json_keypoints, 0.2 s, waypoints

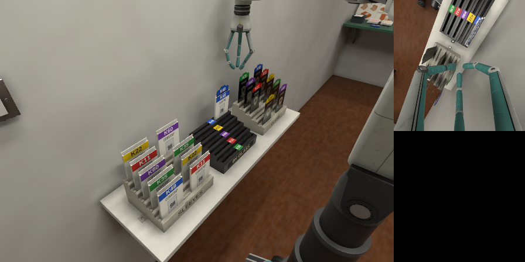R 563 -411 306, -3 0 -100, 100 -2 -3, 21, tips 0 -17 199, 14 8 199, -14 9 199. Base. Camera 65 448 698, 51 -61 -60, -76 -65 0
{"arm": {"points": [566.5, -411.6, 426.2, 542.7, -411.1, 306.8, 583.2, -411.7, 305.6], "thumb": [0.0, -16.7, 199.2], "index": [14.2, 8.5, 199.3], "middle": [-14.4, 8.5, 199.3]}, "base": [0.0, 0.0, 0.000]}

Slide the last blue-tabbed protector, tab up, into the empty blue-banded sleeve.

{"arm": {"points": [568.2, -485.1, 422.5, 543.3, -485.7, 303.3, 584.2, -486.1, 301.8], "index": [14.0, 8.1, 199.2], "middle": [-14.0, 8.7, 199.6]}, "base": [0.0, 0.1, 0.000]}
